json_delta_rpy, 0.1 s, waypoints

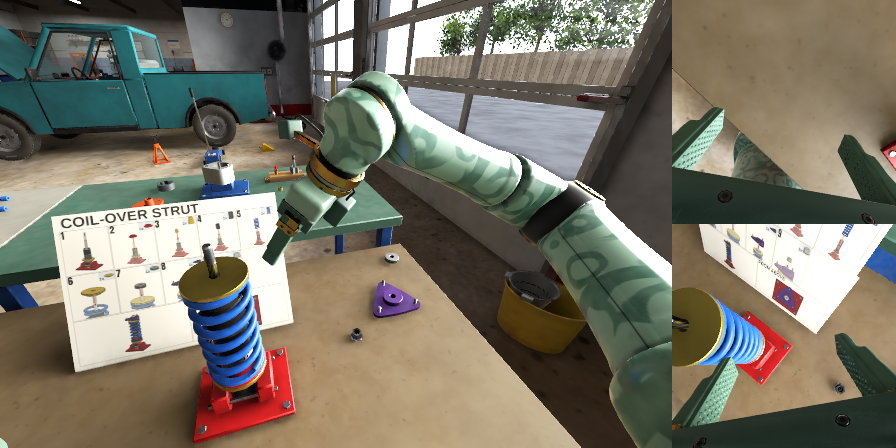R 557 -185 289, 44 29 -85, 56 -83 1, 94. L 501 239 138, 0 0 -100, 35 -94 0, 110. Base. Head -33 30. Camera 218 -49 516, 73 -47 -50, -54 -84 0

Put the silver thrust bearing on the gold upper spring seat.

{"right": {"position": {"x": 26.5, "y": -90.1, "z": -40.7}, "rotation": {"roll": -0.7, "pitch": 0.0, "yaw": -14.6}, "grip": 0.73}, "left": {"position": {"x": 0.6, "y": -0.2, "z": -0.5}, "rotation": {"roll": 0.0, "pitch": 0.0, "yaw": -0.6}}, "head": {"pan": 0.2, "tilt": 0.1}}
